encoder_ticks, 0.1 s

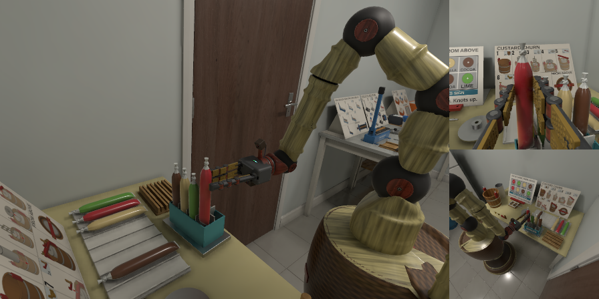R joints 22 -7 53 119 112 83 13, 515 81 207, 70 71 -3, 71 -70 2, 29. Torso joints 84. Base. Camera 392 662 540, 15 -92 -37, -98 -19 7
2298,1964,2656,3397,3319,2990,2199,29,84,0,0,2048

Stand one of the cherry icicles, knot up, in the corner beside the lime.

2260,1945,2688,3430,3440,2986,2146,0,84,0,0,2048
